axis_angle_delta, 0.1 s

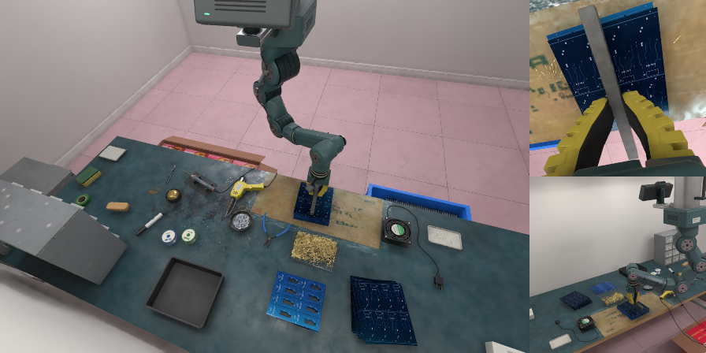R 196 216 73, 0 0 -100, 10 -100 0, 10. Base. Camera 784 280 913, -56 -27 -78, -37 93 -6

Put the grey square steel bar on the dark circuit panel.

position: 0.0 0.0 -1.7; gripper: 0.5
base: 0.0 0.0 0.0
